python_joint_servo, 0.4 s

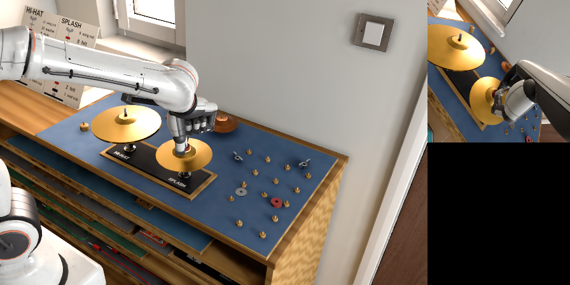R joints 29 -10 124 26 56 -89, 504 -105 126, 2 1 -100, 92 38 2, 2, tips 24 49 154, 26 83 156, 9 63 89, -14 60 80, -31 59 72. Torso joints 365. Base. Camera -180 -644 752, 68 45 -58, 56 -83 2
arm.servo_j([0.503, -0.177, 2.157, 0.450, 0.978, -1.559])
arm.gripper.move(0.002)
arm.move_thumb(0.024, 0.049, 0.154)
arm.move_index(0.026, 0.083, 0.156)
arm.move_middle(0.009, 0.063, 0.089)
arm.move_ring(-0.014, 0.060, 0.080)
arm.move_little(-0.031, 0.059, 0.072)
torso.move(0.365)
base.move(0.000, 0.000, 0.000)

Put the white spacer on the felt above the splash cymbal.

arm.servo_j([0.506, -0.173, 2.147, 0.445, 0.985, -1.559])
arm.gripper.move(0.005)
arm.move_thumb(0.024, 0.047, 0.154)
arm.move_index(0.025, 0.085, 0.156)
arm.move_middle(0.009, 0.063, 0.090)
arm.move_ring(-0.015, 0.060, 0.080)
